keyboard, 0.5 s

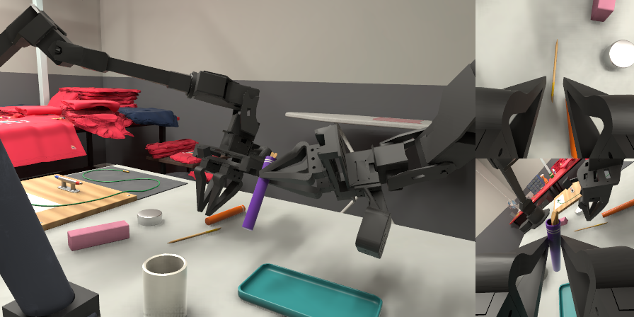R 48 121 466, -92 26 30, 40 57 72, 14. L -46 209 586, -31 91 -27, -66 1 75, 22. Camera 256, 1 20 98, 100 -3 0

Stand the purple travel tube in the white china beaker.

R> x4 L> d6 f34 w4 e1 x1
